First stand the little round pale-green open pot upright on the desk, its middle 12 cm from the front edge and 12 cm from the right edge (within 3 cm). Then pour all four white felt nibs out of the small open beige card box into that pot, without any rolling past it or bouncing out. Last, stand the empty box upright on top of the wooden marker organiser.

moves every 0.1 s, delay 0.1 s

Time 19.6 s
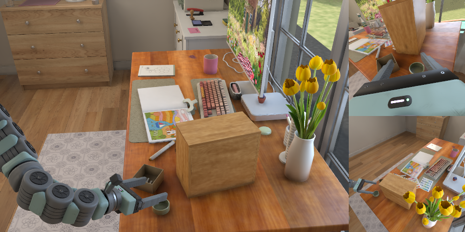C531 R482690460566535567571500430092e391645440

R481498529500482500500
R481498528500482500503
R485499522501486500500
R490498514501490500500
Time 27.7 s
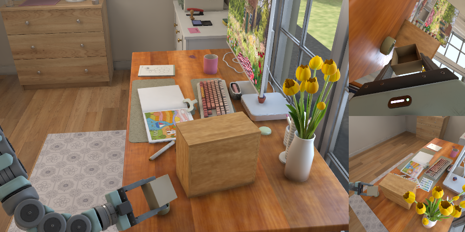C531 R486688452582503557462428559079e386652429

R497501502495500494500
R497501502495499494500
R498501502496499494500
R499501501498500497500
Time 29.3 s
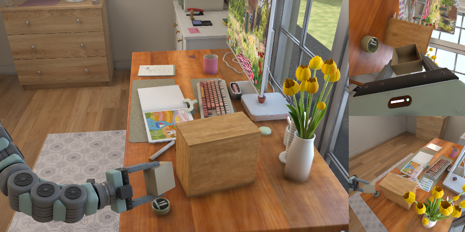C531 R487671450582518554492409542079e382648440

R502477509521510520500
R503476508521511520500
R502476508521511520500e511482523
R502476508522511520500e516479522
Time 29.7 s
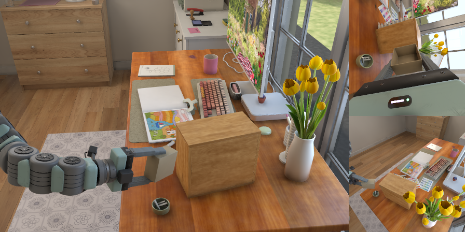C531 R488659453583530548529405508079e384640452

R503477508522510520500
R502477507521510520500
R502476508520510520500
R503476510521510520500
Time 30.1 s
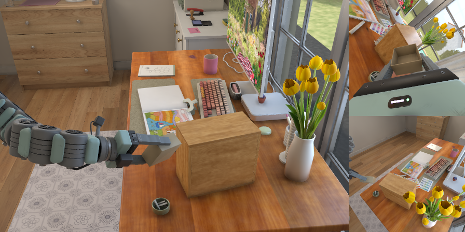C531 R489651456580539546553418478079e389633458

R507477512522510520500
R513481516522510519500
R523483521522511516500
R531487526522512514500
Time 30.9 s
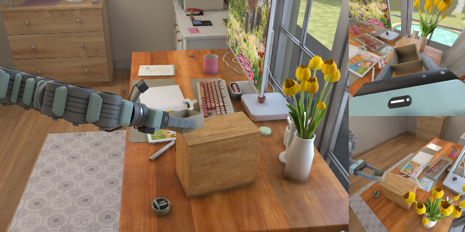C531 R508638474574545550563478426079e410613470

R544506528513509500500e513510502
R542505526512509500500e514508500
R533510520510507500500
R523514514507505500500
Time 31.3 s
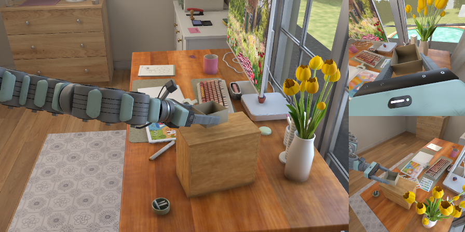C531 R527640486579537549554494416079e417616471

R511518506
R504517501501502500500
R500516498
R500513499500501500525
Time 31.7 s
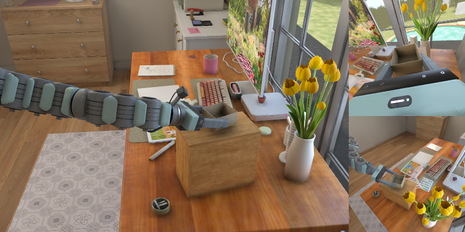C531 R533646491581535547550500414079e419618469

R500507499
hold
hold
R500500500
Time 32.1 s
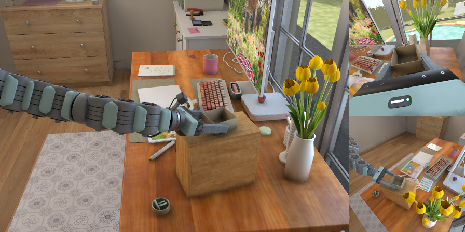C531 R533650490581534547550500413085e419620468

hold
hold
hold
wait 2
R494493497
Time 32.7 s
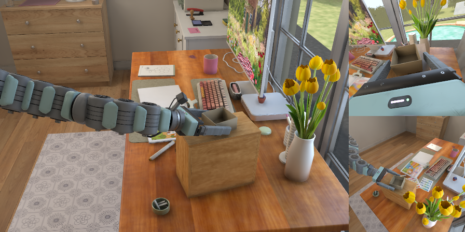C531 R533650490581535547550500413104e419620469

R486486493500500499503
R477481488
R470479483500500500505
R470480482
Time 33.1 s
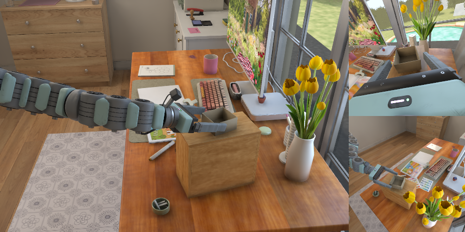C531 R527644487582534547550500413107e415618472

R473484485
R480489489e490499502
R487493494e493504498
R495496496
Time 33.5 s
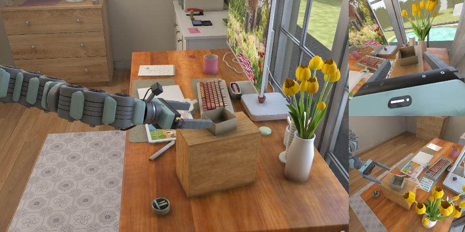C531 R516637481582534547550500413109e409616475

R498499500
hold
hold
hold
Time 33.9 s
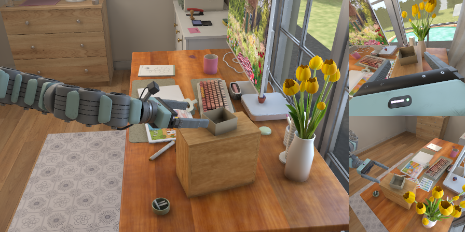C531 R514636480582534547550500413109e408616475

hold
hold
hold
hold
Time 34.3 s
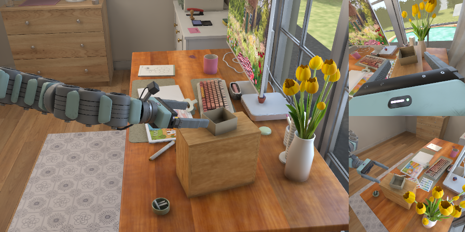C531 R514636480582534547550500413109e408616475

hold
hold
hold
hold
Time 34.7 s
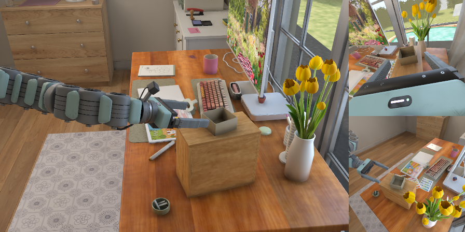C531 R514636480582534547550500413109e408616475

done
